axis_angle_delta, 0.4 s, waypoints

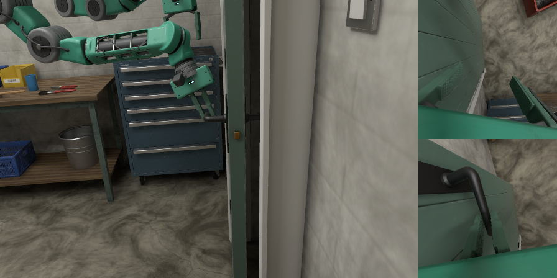R 525 -421 993, 36 -29 -89, -92 5 -39, 16. L 464 -63 1181, 5 -13 -99, -91 40 -10, 104. Camera 484 -1301 1305, 4 92 -39, 100 -6 -5

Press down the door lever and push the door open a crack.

right position: -1.4 0.7 1.3; rotation: 0.99 -0.10 -0.05 10.5; gripper: 0.0
left position: 0.0 0.0 0.0
